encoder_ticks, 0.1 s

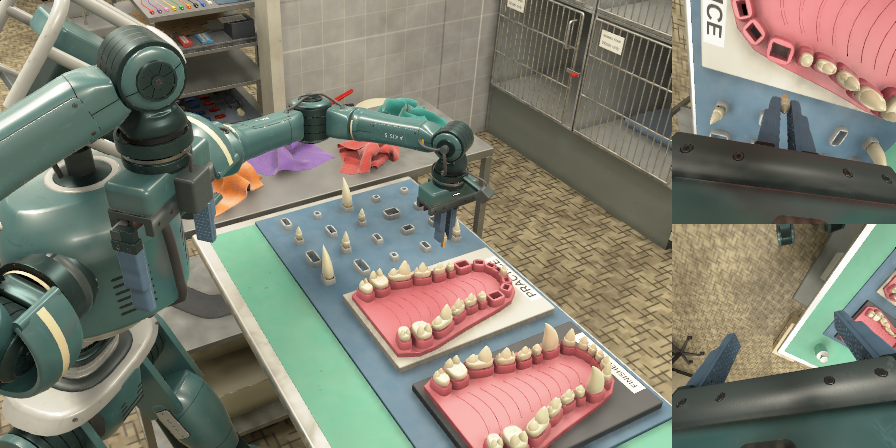R joints 164 38 -116 97 -33 109 -125, 299 -186 477, 0 0 -100, 0 100 0, 110. L joints 64 72 -60 86 -98 95 -28, 449 482 103, -1 0 -100, -63 -77 1, 10. Torso joints 394. Base. Camera 654 -656 910, -29 77 -57, 94 35 -1
3909,2484,733,3147,1674,3288,625,110,2779,2872,1362,3021,935,3128,1724,10,394,0,0,2048

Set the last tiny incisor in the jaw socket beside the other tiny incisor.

3908,2485,733,3148,1674,3287,625,110,2837,2714,1365,2818,855,3154,1687,0,395,0,0,2048
